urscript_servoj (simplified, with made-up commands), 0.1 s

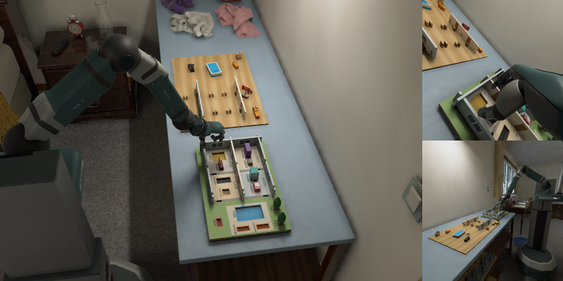R joints 66 52 105 -18 6, 313 -533 107, 9 -4 -100, 32 -95 6, 35, tips 15 12 124, 15 81 126, 6 43 74. Torso joints 758. Base. Camera -725 -372 1214, 68 -10 -72, -14 -99 0
servoj([1.1590, 0.9128, 1.8375, -0.3210, 0.1070])
rq_move(162)
set_thumb([0.015, 0.012, 0.124])
set_index([0.015, 0.081, 0.126])
set_middle([0.006, 0.043, 0.074])
set_torso([0.758])
set_base([0.000, 0.000, 0.0000])

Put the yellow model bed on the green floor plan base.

servoj([1.1004, 0.9103, 1.8366, -0.3344, -0.0142])
rq_move(161)
set_index([0.015, 0.081, 0.125])
set_base([0.000, 0.000, -0.0003])
